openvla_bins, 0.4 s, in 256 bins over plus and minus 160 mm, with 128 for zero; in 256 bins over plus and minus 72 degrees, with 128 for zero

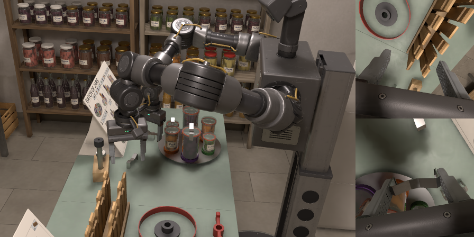R -111 66 1665, -5 87 50, -85 -30 43, 72. L -148 115 1178, -4 87 50, -97 8 -22, 77. Base. Camera 993, 4 -87 -50

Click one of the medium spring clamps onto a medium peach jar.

171 92 116 126 183 159 145 128 128 128 128 128 128 178 128 128 128
